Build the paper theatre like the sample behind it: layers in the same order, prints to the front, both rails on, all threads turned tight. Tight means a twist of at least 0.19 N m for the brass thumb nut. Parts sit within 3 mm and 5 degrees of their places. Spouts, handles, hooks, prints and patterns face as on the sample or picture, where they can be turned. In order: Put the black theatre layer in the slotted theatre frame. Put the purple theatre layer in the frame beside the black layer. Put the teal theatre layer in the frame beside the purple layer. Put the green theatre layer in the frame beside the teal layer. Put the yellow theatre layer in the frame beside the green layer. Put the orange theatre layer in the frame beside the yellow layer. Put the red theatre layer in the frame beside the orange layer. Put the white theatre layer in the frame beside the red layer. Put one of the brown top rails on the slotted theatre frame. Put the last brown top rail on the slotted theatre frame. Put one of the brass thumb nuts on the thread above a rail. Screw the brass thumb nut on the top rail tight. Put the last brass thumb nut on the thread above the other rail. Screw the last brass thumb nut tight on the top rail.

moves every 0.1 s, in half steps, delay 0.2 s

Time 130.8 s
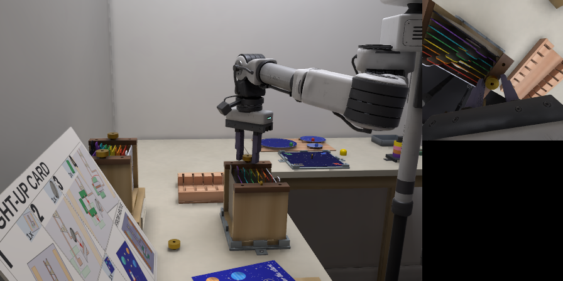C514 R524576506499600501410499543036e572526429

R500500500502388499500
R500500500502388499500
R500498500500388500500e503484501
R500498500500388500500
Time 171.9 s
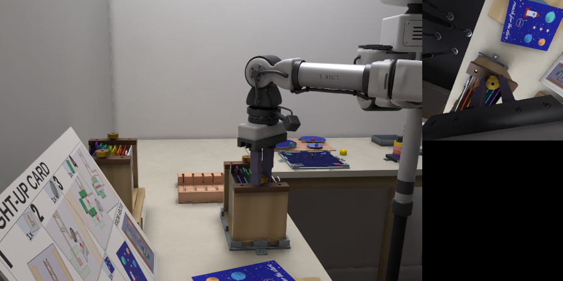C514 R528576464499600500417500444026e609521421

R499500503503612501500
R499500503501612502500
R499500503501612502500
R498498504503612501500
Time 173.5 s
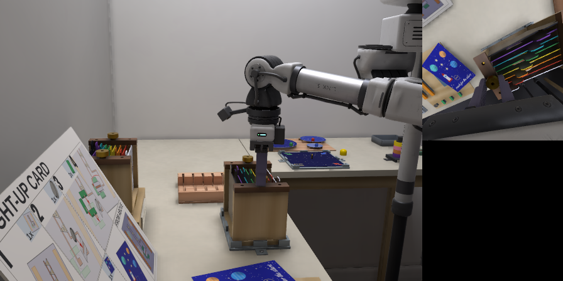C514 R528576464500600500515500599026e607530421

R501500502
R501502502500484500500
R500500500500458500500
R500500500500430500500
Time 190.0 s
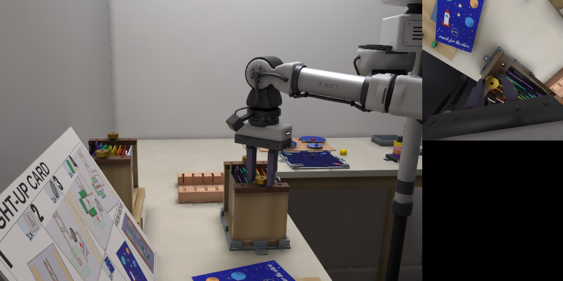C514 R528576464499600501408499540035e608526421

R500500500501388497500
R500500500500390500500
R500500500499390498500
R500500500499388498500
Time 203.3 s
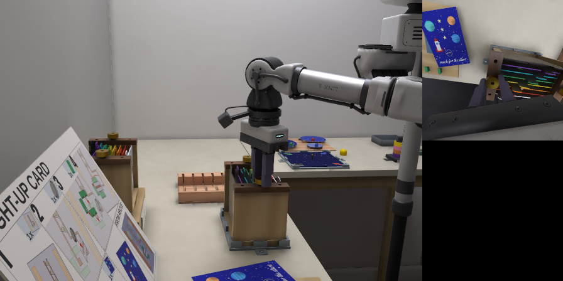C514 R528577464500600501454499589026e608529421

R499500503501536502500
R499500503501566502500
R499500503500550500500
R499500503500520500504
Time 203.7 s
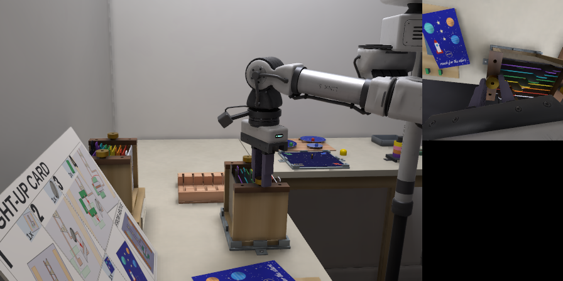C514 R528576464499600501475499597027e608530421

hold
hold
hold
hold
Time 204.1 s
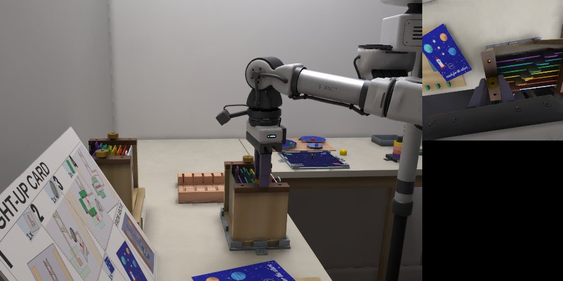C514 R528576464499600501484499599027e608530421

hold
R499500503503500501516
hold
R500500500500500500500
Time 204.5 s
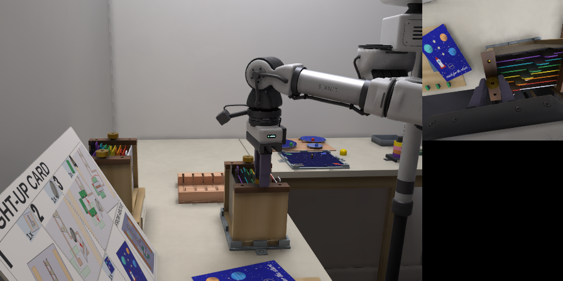C514 R528576464499600501484499599041e608530421

hold
hold
hold
R500486500
R500468500
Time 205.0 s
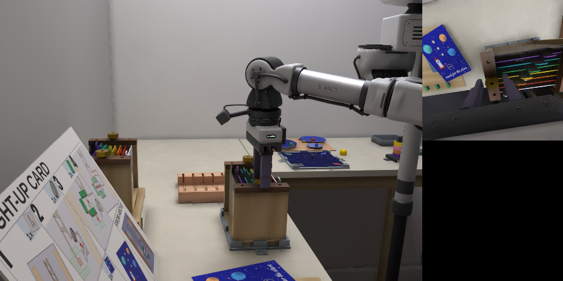C514 R528576464499600501484499599043e608530421

R500446500e498448504
R502428499e501430506
R514414501e511440507
R529410501e529430513
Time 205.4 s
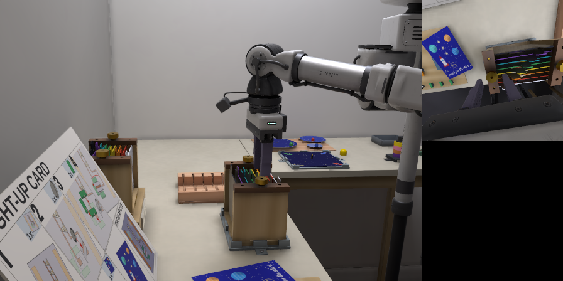C514 R528565464499600501484499599043e608520421

R537420503e543426516
R540434504e540446516
R533454504e530474510
R522472501e519490505
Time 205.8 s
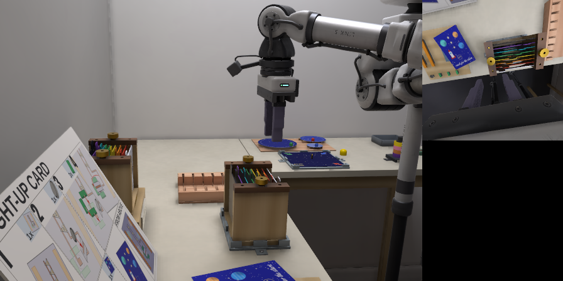C514 R537547465499600501484499599043e616507424

R510486501e508494502
hold
hold
hold
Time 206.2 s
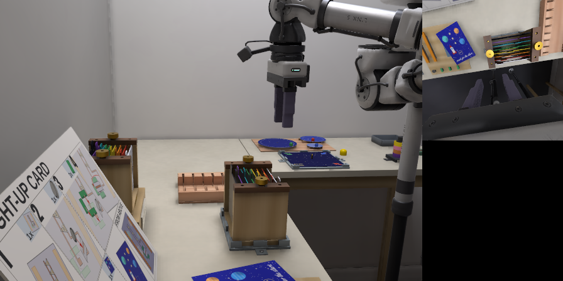C514 R539544465499600501484498599043e619505425

hold
hold
hold
hold
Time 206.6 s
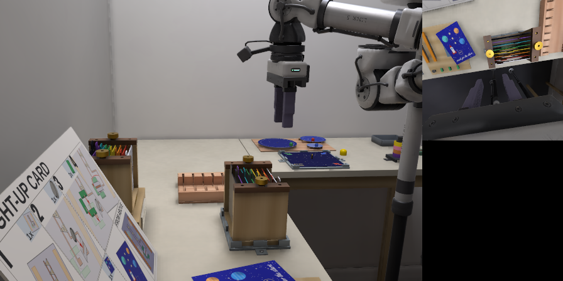C514 R539544465499600501484498599043e618505425

hold
hold
hold
hold
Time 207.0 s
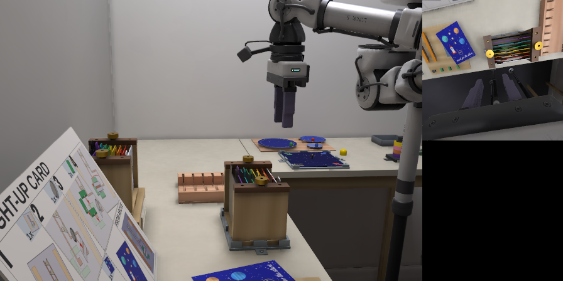C514 R539544465499600501484498599043e618505425

done
